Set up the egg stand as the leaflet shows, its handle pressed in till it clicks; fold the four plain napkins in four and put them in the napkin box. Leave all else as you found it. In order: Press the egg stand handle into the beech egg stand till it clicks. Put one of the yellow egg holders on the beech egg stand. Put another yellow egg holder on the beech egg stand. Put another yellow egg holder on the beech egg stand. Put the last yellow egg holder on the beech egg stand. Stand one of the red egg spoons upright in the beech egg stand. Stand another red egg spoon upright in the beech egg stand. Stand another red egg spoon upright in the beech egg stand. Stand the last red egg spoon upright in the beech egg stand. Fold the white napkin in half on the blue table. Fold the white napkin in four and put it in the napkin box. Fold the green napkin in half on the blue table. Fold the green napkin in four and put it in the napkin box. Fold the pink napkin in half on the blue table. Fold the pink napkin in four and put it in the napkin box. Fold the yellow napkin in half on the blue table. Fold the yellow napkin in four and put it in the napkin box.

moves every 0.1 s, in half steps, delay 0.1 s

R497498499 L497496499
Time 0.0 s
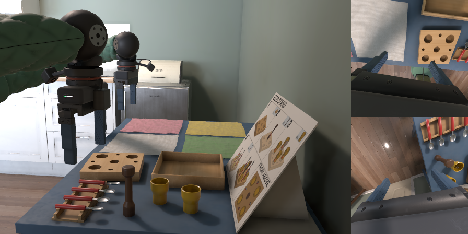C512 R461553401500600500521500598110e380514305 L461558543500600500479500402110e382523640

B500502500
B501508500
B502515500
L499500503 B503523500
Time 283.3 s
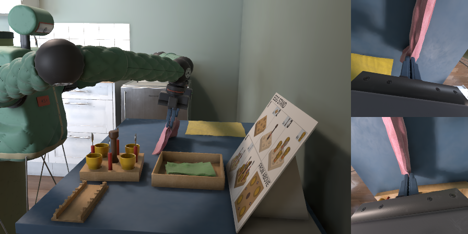C512 R500581558483599502598517490002e430514460 L505581607483599502402483510002e479527727

R536514494499500507500e529516528 L534514495499500507500e513514474
R535514497499500507500e532522528 L534514495501500506500
R535516497502500508500 L535514497501500506500
R534518495502500508500 L535516497502500508500
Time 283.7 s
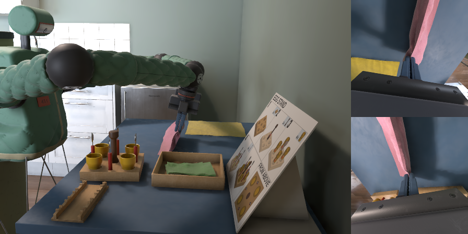C512 R508585557477597502597523490002e435517465 L513585606478597502403477510002e481529723

R534518495499500507500 L534518495500500509500
R534516495499500507500 L534518495499500507500
R532518496500500509500 L532518496501500506500
R530518497501500506500 L532518496502500508500
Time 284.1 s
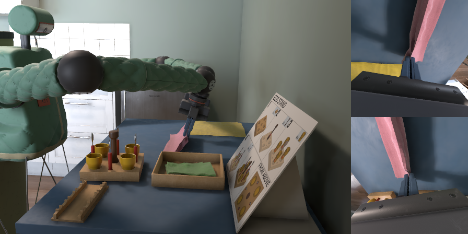C512 R516589556471596503595529490002e440521470 L521589606472596502405471510002e484533719

R532520496501500506500 L532520496502500508500
R532522496500500509500 L531520494501500506500e515518465
R532522496500500509500 L532520496499500507500e516518462
R529520495501500506500 L532520496500500509500
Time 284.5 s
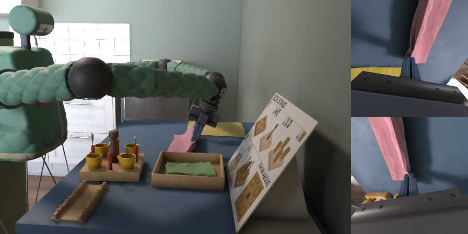C512 R523594556465594504593535490002e445526475 L528594605466594503407466510002e486536713

R529520495501500506500e528524539 L529520495502500508500
R529520495501500506500 L529520495501500506500
R528518496501498506500 L528518496500500504500
R523518496500500504500 L523516496500500504500
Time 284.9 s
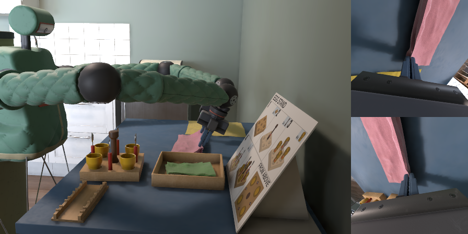C512 R530599555460592504591540491002e449529481 L536599604460592504409460509002e488539708

R517512498499500503500 L514510497
R508506498 L508504498
hold
R499496498500500500500 L499496498
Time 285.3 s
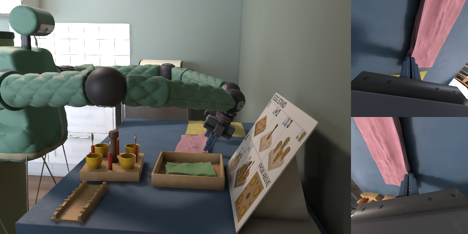C512 R534602555458591504590542491002e451531484 L539602604459591504410458509002e489541706

hold
L499498498501500502500
hold
hold
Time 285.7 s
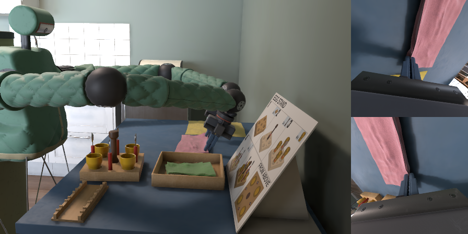C512 R534602555458591504590542491002e451531484 L539602604458591504410458509002e489541705

hold
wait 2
R496496497 L497496499
hold
hold
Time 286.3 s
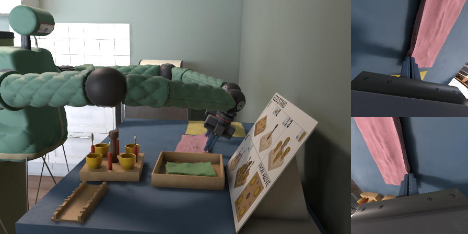C512 R534602555458591504590542491002e451531484 L539602604458591504410458509002e489541705

hold
R499496498500500500520 L499494498500500500520
R499494498
L499494498
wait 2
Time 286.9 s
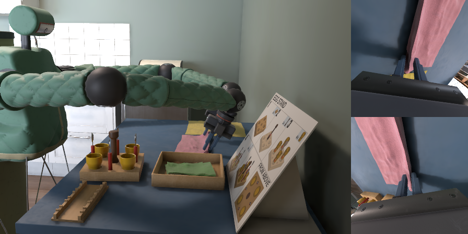C512 R534602554458591504590542491022e451531484 L539601604458591504410458509022e489541705

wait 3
R502494499 L502494499
R508490498500500500503 L508488498500500500503
R517482498 L517480498
R524474498500500500505 L523472496501500497506
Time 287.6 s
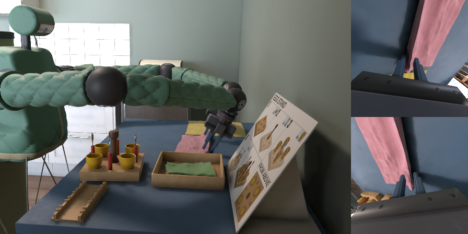C512 R536600554458590504590543491025e452530486 L542599603458591504410458509024e490540704

R523464496 L523460496e509488466
R519456497499500498503 L517450498500500500503e509482466
R512452498499502498500 L507450501501496497500
R507454501498506496505 L498454501503490494505
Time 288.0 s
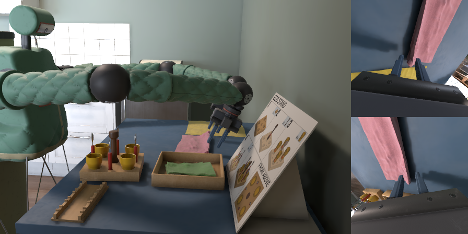C512 R541593554458591504590542491030e453527489 L546592603458591504410458509031e490535701

R503460501495514496500 L487464505505482488500
R503466501492522493505 L479472507507476483504
R501472502488526491500 L474476512508472482500
R499476503488528491503 L472478511507472483503e490478524
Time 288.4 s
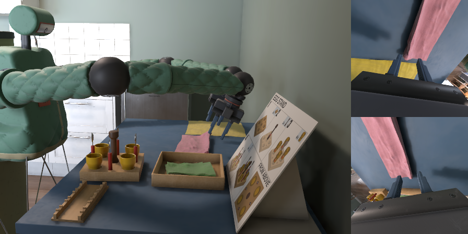C512 R542585554462592504590538478040e452522489 L543585605467594502406467494040e487530708

R498478501489526492500 L474480512507476483500e492480518
R498482501492522493500 L479482507506478485500
R498486501494516494500 L485486506504484491500
R499490498495510496500 L490490503502490495500
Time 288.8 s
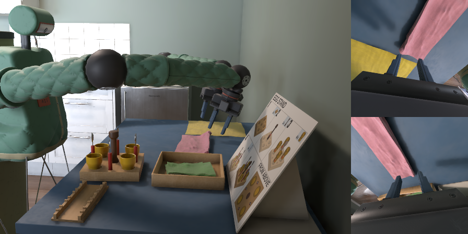C512 R542582555468595504586530459043e450518487 L538582607478598502405479475043e484525715

R499494498 L494494501501496497500
L497496499
hold
hold
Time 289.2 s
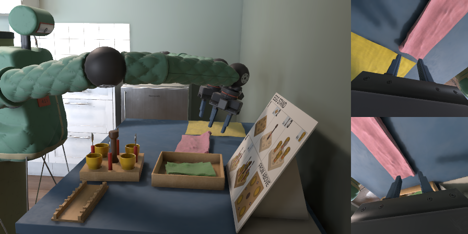C512 R542581555469595503585529456043e450517488 L538581607480598502406481473043e484525715

R497496499500504500500 L494496497501496497500
R496496502499508498503 L488496495501492497503
R496496505496514497500 L482496492500488496500
R494498506495520498500e509500516 L475498488501480493500
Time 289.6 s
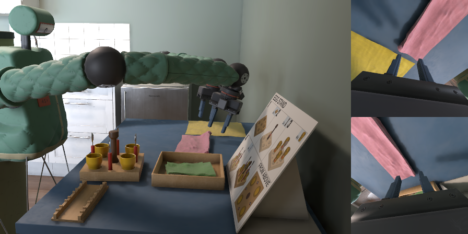C512 R542581556470595503583527451046e450516487 L536581606481598501407483468046e483525716

R493498508494526497500 L470498487501474490500
R492498511493530495500 L464498483501472490500
R492498511492532498500 L464498483500470488500
R494496510492532498500 L464498483500470488500e499494498
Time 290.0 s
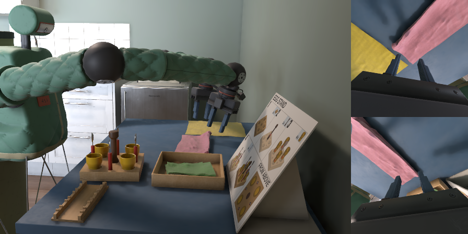C512 R541581558473596504571523433046e449513487 L529581603489599499415490449046e482523719

R495498512491532496500 L466498484500470491500e499492498
R494498510493532495503 L466496484500470491503e500492496
R494498510493532495500 L464496483500470488500
R493498508492532498500 L464498483500470488500
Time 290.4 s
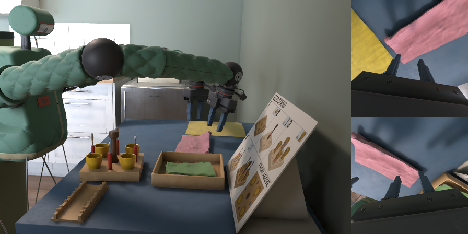C512 R541581561477597504553516417049e448511487 L522582600498600497428496431049e481519721

R494496510492532498500 L465498485501470490500
R494498510493532495500 L465498485501470490500
R492498511493530495500 L467498482500470491500
R492500514494530497500 L471500480500470491500
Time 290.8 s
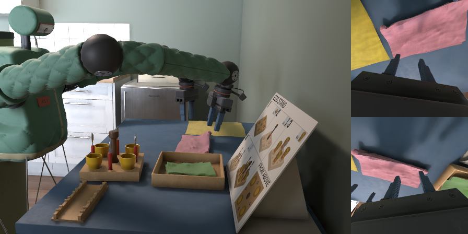C512 R540582563480598503532510406049e448508488 L515582597506600498445501416049e480517720

R493502520492532498500e511494524 L478504476500470491500e509496475
R491504525494534497500 L484506470498470492500e513494465
R489508534494532497500 L490510462497470495500
R486514542494532497500 L498514458495470496500
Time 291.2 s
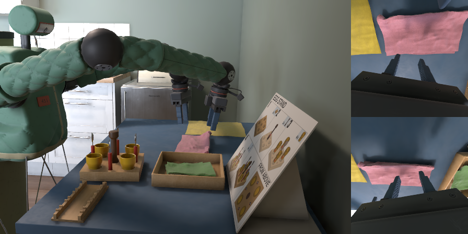C512 R538583569483599503509504400049e448504491 L512584591511599499466503406049e482514715

R487520543495530496500 L503520460496472497500
R488524541496528497500 L504524461496474497500
R490536531496520497500 L503536469496480497500
R493546520499512498500 L501548481499488498500e514524472
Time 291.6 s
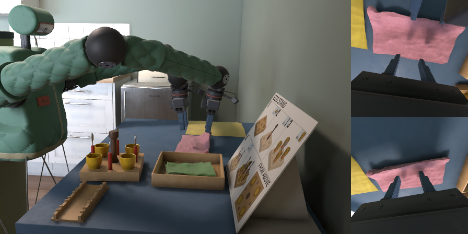C512 R536589577486599502489500401049e450504496 L513590583513599498484501401049e485517707

R494552510500506500500 L500552491499494498500
R495552503500502500500 L497548495
R497538499 L497536499
R497520499 L497520499
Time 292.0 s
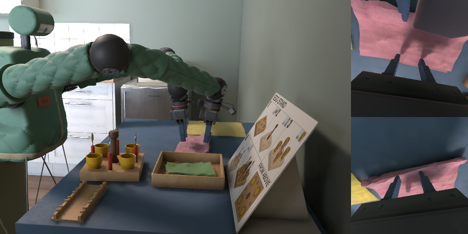C512 R536600579486599502486500401049e452509496 L513601582514599498487500401049e487521705

R497508499 L497506499
R497500499
hold
hold
hold
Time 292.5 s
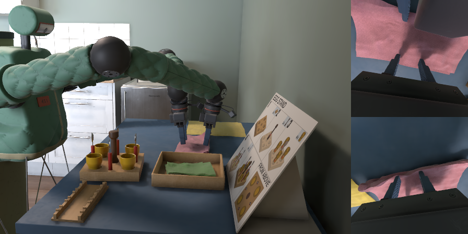C512 R536602579486599502486500401049e453510496 L513602582514599498486500401049e487522705

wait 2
R497500499 L499500498
R497502499 L499504498
R497504499 L499504498
R497504499 L497504499
R495506498 L497504499
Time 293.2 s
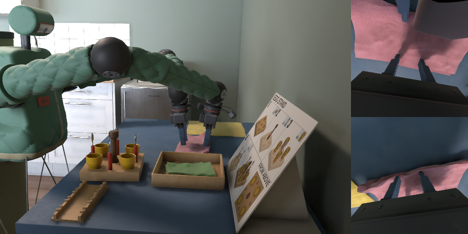C512 R536603579486599502486500401049e453511496 L514603582514599498486500401049e487523705

R495504498 L499504498
R497504499 L499504498
R497504499 L499504498
R497504499 L498504501
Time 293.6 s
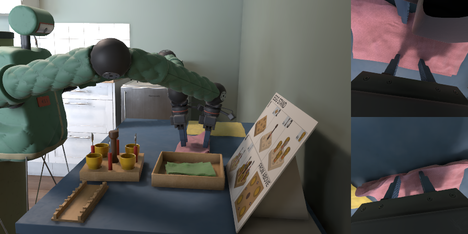C512 R535604579486599502486500401049e453511496 L514604582514599498486500401049e487523705

R497506499 L497506499
hold
hold
R497506499500500500490 L499506498501500502490
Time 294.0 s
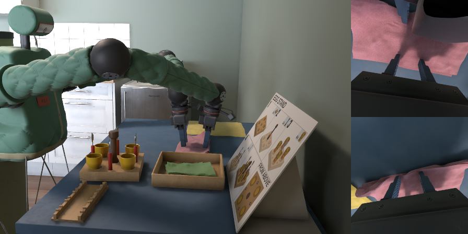C512 R535604579486599502486500401049e453511496 L514604582514599498486500401049e487524705

R497506499500500500490 L497504499500500500490
R497504499 L497504499500500500490
R496504497498500501503
R496504497500500500493 L499504498502500499492
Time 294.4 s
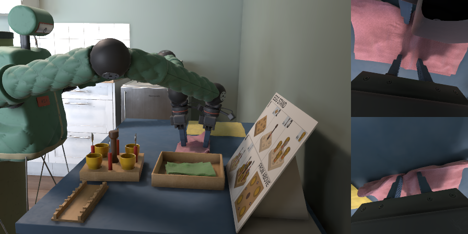C512 R535604579487599502486500401042e453511496 L514604582514599498486500401039e487524705

R496504497500500500490
R496504497501500502490
L498502501500500500503
R497502499498500501509
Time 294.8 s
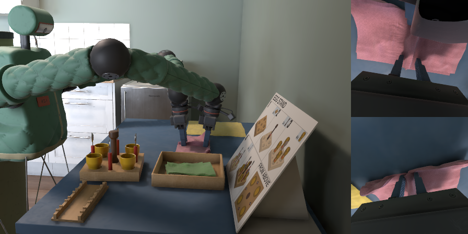C512 R535604579486599503486501401025e453512496 L514604582514599498486500401031e487524705

L498504501
hold
R496504497
hold
L497502499
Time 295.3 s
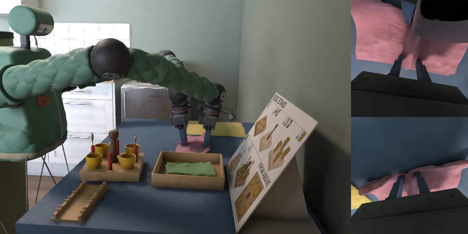C512 R535604579486599502486500401034e453512496 L514604582514599498486500401034e487524705

hold
L497504499
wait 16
R497506499
L497502499
R496504497
L497504499
hold
hold
hold
hold
hold
hold
hold
hold
hold
hold
hold
hold
R497506499
hold
R496504497
hold
hold
hold
R497504499500500500490 L497504499500500500490
hold
hold
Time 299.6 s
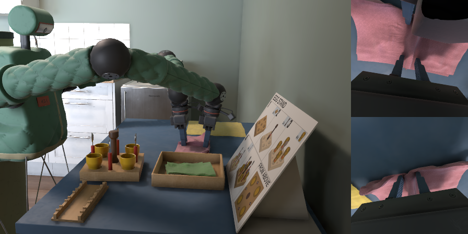C512 R535604579486599503486501401026e453512496 L514604582514599498486500401025e487524705

hold
R496504497498500501490 L497504499500500500490
R496504497500500500490
R496506497500500500493 L497504499500500500492
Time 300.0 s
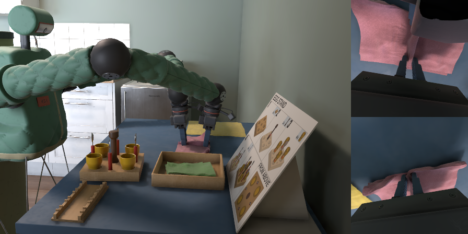C512 R535604579487599502487501401014e453512496 L514604582514599498486500401015e487524705

R496504497500500500493 L497504499502500499492
L497504499502500499495
L497504499500500500495
hold
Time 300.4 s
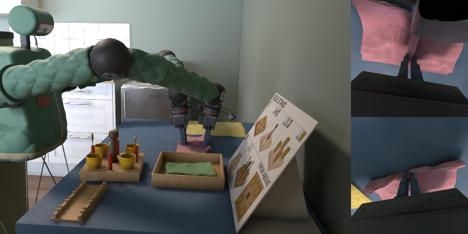C512 R535604579487599503487501401007e453512496 L514604582514599498486500401008e487524705

hold
hold
hold
hold
hold
hold
hold
hold
hold
R496506497
hold
R496504497
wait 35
L497502499
R498502496
L497500499
R496500497 L497498499
R496496497 L496494497
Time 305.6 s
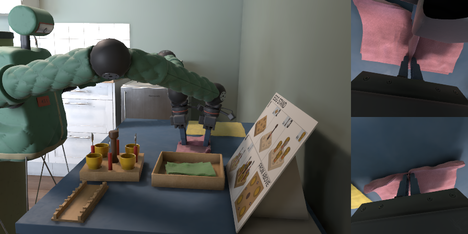C512 R535604579487599503487501401006e453512496 L514604582514599498486500401008e487524705

R498488496 L496486497
R499476498498500501500 L496474497
R497462499498500501495 L497464499
R497454499 L497454499
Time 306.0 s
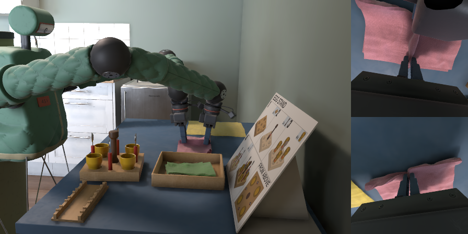C512 R536600579486599502487500401005e452509496 L514600582514599498486500401008e487522706

R498450496 L496450497500498500500
R499450498 L496450497e498480492
R499448498 L496448497
R499450498 L496450497
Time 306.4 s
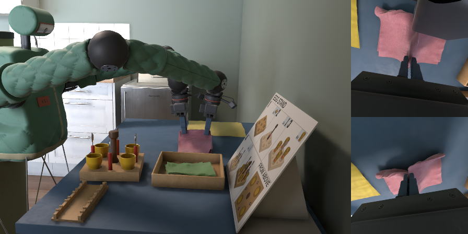C512 R536590579486599502487500401003e451505496 L513589582514599498487500401008e485516706

R500448500 L497450499
R499448498498500501500 L497450499501500502500
R499448498 L496448497
R499448498e503490514 L496446497e498482492
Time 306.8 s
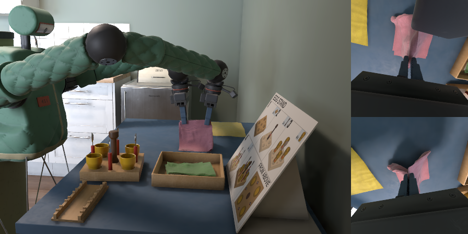C512 R536579579485599501487499401003e449500497 L513579582514599498487500401008e484512706

R498448496e502490512 L497448495
R498450492e500492509 L496450493
R498452488e500496504 L496452489
R499456485e499498503 L496458484
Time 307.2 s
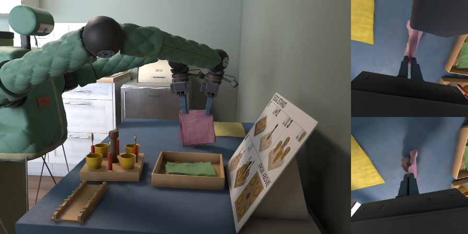C512 R536568577485599501487499401003e447495496 L513567580514599499487500401008e483507705

R499462485e499498503 L496464484
R498474488 L496474489
R498482492 L496480493
hold
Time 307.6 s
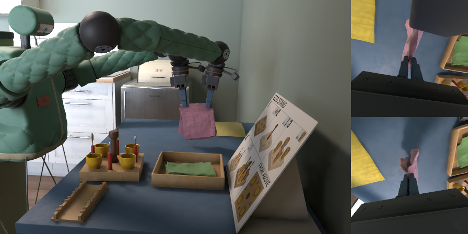C512 R536563575485599501487499401003e445493495 L513563578513599499487500401008e483504703

R498496496
hold
hold
hold
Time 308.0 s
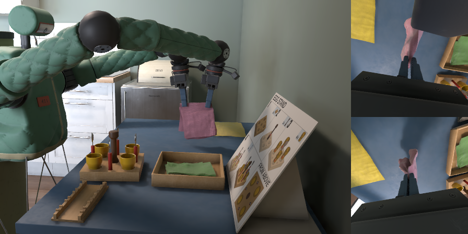C512 R536563575485599501487499401003e445492495 L513563578514599499487500401008e483504703

hold
hold
hold
hold
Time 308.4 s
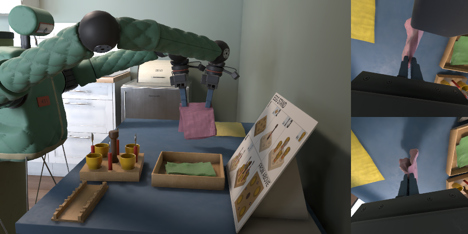C512 R536563575485599501487499401003e445492495 L513563578514599499487500401008e483504703

hold
hold
hold
hold
